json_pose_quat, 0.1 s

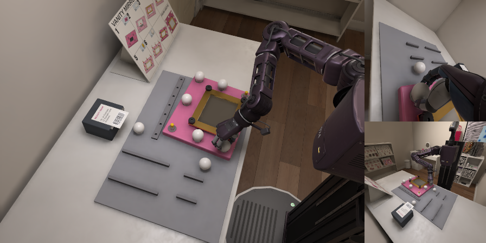R 365 -36 63, 1 1 -100, 77 64 1, 31, tips 12 14 104, 20 57 105, 5 57 104, -8 35 48, -18 35 43. Base. Camera 374 517 943, 15 -55 -82, -95 -32 4
{"arm": {"position": [0.365, -0.036, 0.063], "rotation": [0.003, 0.423, 0.906, 0.006], "gripper": 0.031, "thumb": [0.012, 0.014, 0.104], "index": [0.020, 0.057, 0.105], "middle": [0.005, 0.057, 0.104], "ring": [-0.008, 0.035, 0.048], "little": [-0.018, 0.035, 0.043]}, "base": [0.000, 0.000, 0.000]}

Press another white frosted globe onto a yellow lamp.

{"arm": {"position": [0.365, -0.037, 0.068], "rotation": [0.000, 0.423, 0.906, 0.002], "gripper": 0.016, "thumb": [0.016, 0.050, 0.091], "index": [0.018, 0.040, 0.099], "middle": [0.005, 0.041, 0.098], "ring": [-0.009, 0.036, 0.047]}}
